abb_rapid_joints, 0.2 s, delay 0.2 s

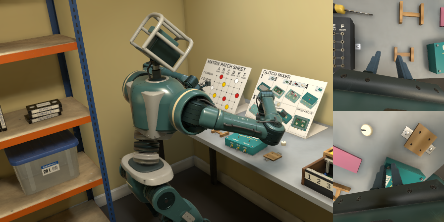R joints 65 37 -66 92 -109 98 97, 494 -180 57, 0 2 -100, -73 -69 -1, 15. L joints 93 54 -100 132 -120 74 73, 425 162 114, 45 -9 -89, -18 -98 0, 40. Torso joints 373. Base. Camera -654 -1226 828, 47 80 -37, 84 -53 -9
T_ROB_R: MoveAbsJ [65.4,36.7,-66.4,92.4,-108.5,97.9,96.7], vmax, fine, tool0;
T_ROB_R: g_MoveTo 14.8;
T_ROB_L: MoveAbsJ [92.9,53.7,-99.6,131.6,-119.7,73.7,72.8], vmax, fine, tool0;
T_ROB_L: g_MoveTo 39.7;
Set_torso [372.9];
Set_base [0.0,0.0,0.0];

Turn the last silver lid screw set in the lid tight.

T_ROB_R: MoveAbsJ [68.5,37.7,-71.0,92.6,-106.2,95.1,43.1], vmax, fine, tool0;
Set_base [-0.1,0.1,0.0];
